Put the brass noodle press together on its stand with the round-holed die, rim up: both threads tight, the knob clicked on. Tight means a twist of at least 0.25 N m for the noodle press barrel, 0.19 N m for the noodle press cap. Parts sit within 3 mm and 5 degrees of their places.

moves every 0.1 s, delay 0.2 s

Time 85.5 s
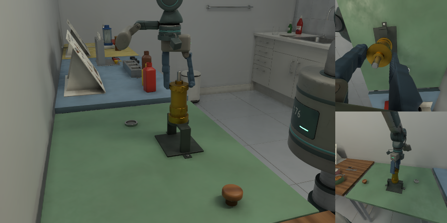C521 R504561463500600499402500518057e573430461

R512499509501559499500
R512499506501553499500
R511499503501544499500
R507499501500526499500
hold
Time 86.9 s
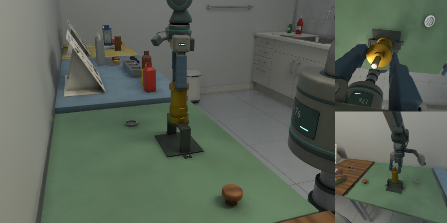C521 R511561469499600500490500599057e577427463

hold
hold
hold
R500499500500494500500
R495499500500478500500
R490499499500461500500
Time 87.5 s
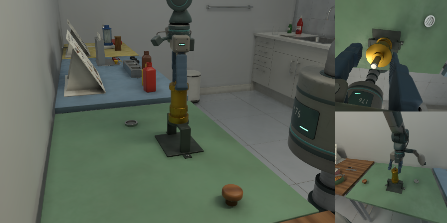C521 R511561469499600500490500599067e577427463

R488499495501448500500
R488499491501442500500
R490499487500440500500
R493499484499440500500
R497498483499440501500
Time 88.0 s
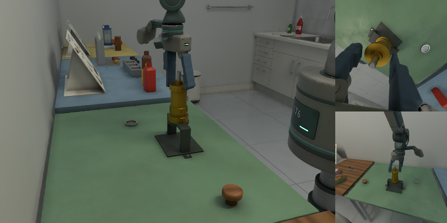C521 R506561467500600500427500568067e574430462

R501499483500440501500
R504499483500439501500
R507499484499439500500
R511498486499440500500
R514498489499440500500
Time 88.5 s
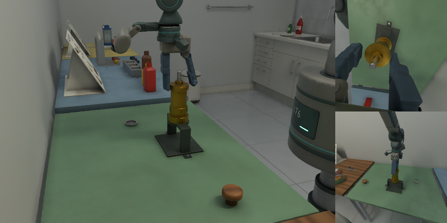C521 R504562459500600501406500465067e573430458

R516499492500440500500
R517499496500440500500
R517499499500440500500
R517499503500440499500
R517499507500440499500
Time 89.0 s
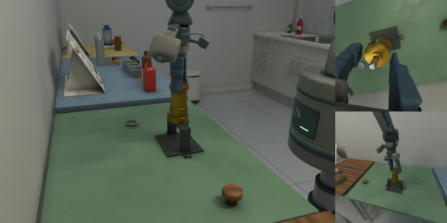C521 R511562453499600501489500401067e577427456

R515498510500440499500
R513499512500440499500
R510499514500440499500
R506499516500440500500
R502499517501439500500
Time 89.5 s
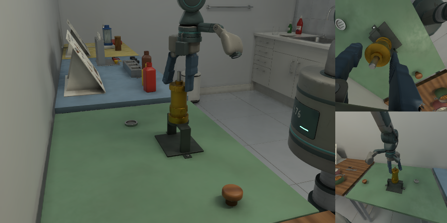C521 R518561457500600500584500446067e581424458

R499499517501439500500
R495499516501440500500
R492499514501440500500
R490499511501442500500
R489499506500449500500
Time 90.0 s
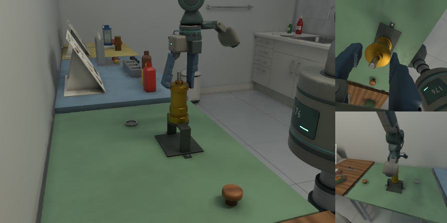C521 R518561466500600499586500551067e580424462

R491499502500462501500
R495498500500480501500
R499498499501494501480
hold
hold
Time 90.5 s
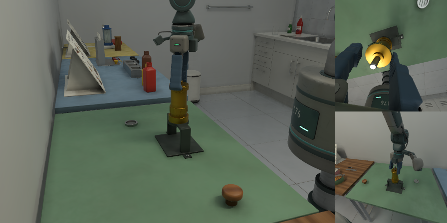C521 R513562469500600499525501597067e578426464

hold
hold
hold
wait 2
R505499498500517500500
R509499496500536500500
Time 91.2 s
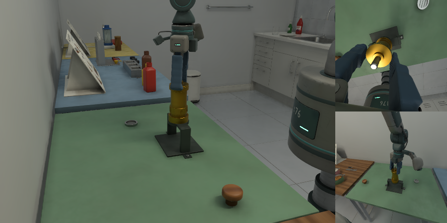C521 R513561469500600500525500597058e578426463

R511499493500550500500
R511499490499556500500
R509499488499559499500
R506499486499560499500
R503499485498560500500
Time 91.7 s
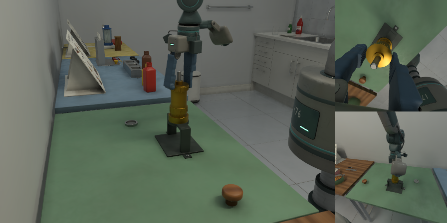C521 R518562465499600501585500552058e580424462

R500499485498560500500
R497499485498560500500
R494499487498560501500
R491499489498560501500
R489499491499560501500
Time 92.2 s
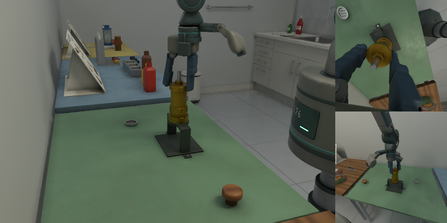C521 R518562458501600501585500448058e580424458

R487499494499561501500
R486499497499560502500
R486499501500560502500
R486499504500560501500
R488499507500560501500
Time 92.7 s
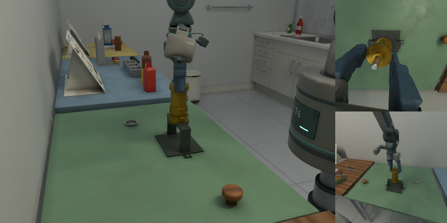C521 R511562454501600500492500400058e576427456

R489499510501560501500
R492499512501560501500
R495499514501560501500
R498499515501560501500
R501499515501560500500
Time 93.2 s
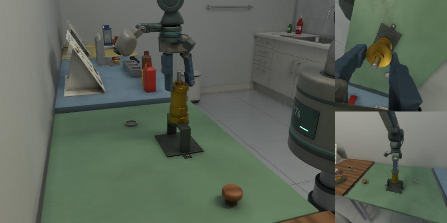C521 R505562459501600499407500463058e573430458

R505499515501560500500
R508499513502560500500
R510499512501560499500
R513499509501559499500
R513499506501553499500
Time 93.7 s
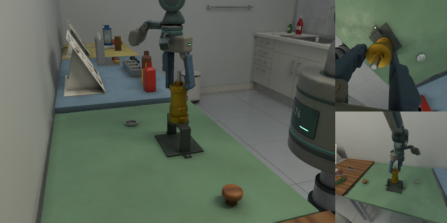C521 R506562466499600499425500566058e574430462

R511499503501543499500
R507499501500525499500
R503499500500509499500
hold
hold
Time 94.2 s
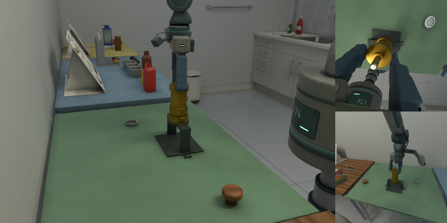C521 R511562469499600500489500599058e576427463

R501499500500500500510
R501499500500500500509
hold
hold
R500499499500497500500
R496498500500483500500
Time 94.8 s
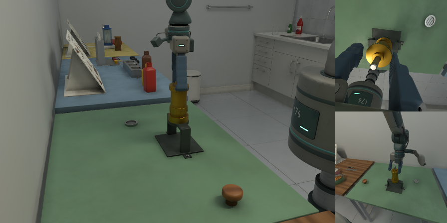C521 R511562469500600500489500599067e576428463

R492498500500466500500
R489499497500452500500
R488499492500444501500
R490499487500440501500
R492498485500439501500
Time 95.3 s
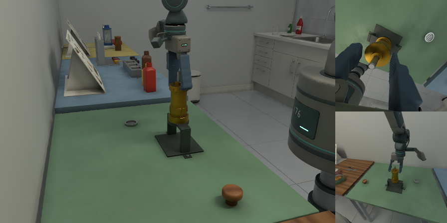C521 R507562469500600500448500586067e574429463

R496499483500440500500
R499499483500440500500
R503499483499440501500
R507499484499440501500
R510498486499440500500
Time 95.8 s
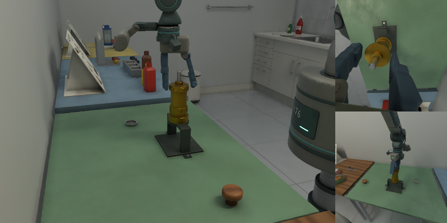C521 R503562461501600501400501493067e572431459

R513498488500440500500
R515499491500440500500
R517499494500440500500
R518499498500440499500
R518499502500440499500
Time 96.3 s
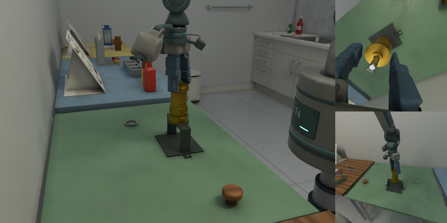C521 R508562454499600501462500408067e575428456

R517499506499440499500
R515499509499440499500
R513499512500439500500
R511499514501439500500
R507498515501440500500
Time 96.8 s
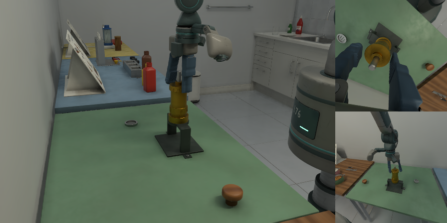C521 R517562455500600499565500424067e579425457

R503499516500440500500
R499499517500440500500
R496499517501440500500
R493499514501440500500
R491499512501441500500
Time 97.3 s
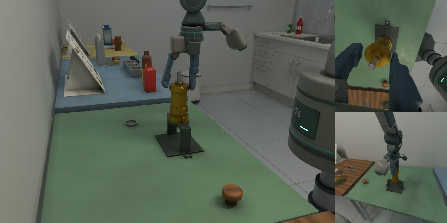C521 R519562463500600499597501524067e581424461

R489499508501447501500
R490499504501456501500
R494498500501474501500
R498498498501491500480
hold
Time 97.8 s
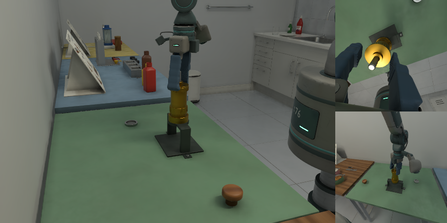C521 R514562469500600499533500594067e578426464

hold
hold
hold
hold
R505499498500517501500
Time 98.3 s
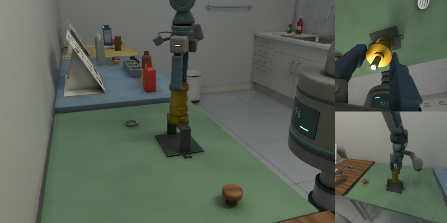C521 R513562469500600500525500597058e577427463

R509499496500536501500
R511499493500550500500
R511499490499556499500
R509499488499559500500
R506499486498560500500
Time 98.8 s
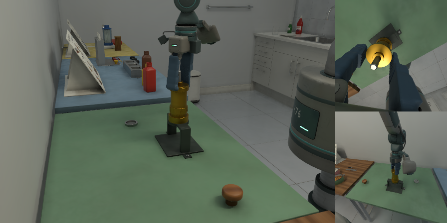C521 R516562467499600501564500577058e579425462

R503499485498560500500
R500499485498560500500
R497499485498560501500
R494499487499560501500
R491499489499560501500
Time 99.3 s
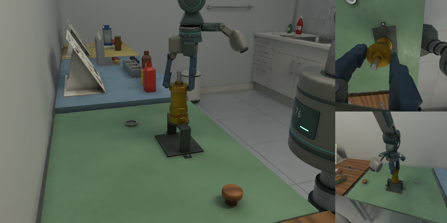C521 R519562460501600501598500478058e580424459

R489499491499560502500
R487499494499560502500
R486499497500560502500
R486499501500560502500
R487499504500560501500
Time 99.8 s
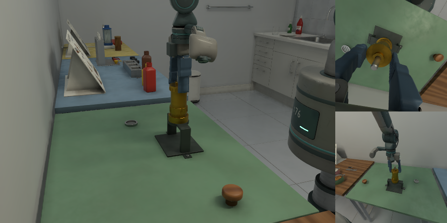C521 R513562454501600500524500403058e577427456

R488499507501560501500
R490499510501560501500
R492499512501560501500
R495499514501560501500
R498499515501560500500
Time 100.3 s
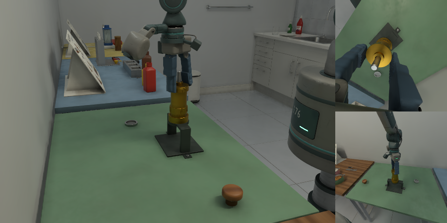C521 R506562457501600499424500435058e573430458

R501499515501560500500
R505499515501560500500
R508499513501560499500
R510499512501560499500
R513499509501559499500
